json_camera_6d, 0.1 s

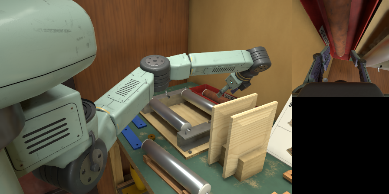R 361 -25 929, -9 42 91, -88 40 -27, 60. Base. Camera 477, -6 -90 -42
{"arm": {"position": [0.361, -0.025, 0.929], "rotation": [0.470, 0.819, -0.328, -0.878, 0.396, -0.270], "gripper": 0.060}, "base": [0.000, 0.000, 0.000]}

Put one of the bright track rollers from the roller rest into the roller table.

{"arm": {"position": [0.339, -0.038, 0.899], "rotation": [0.359, 0.860, -0.364, -0.933, 0.327, -0.148], "gripper": 0.060}, "base": [0.000, 0.000, 0.000]}
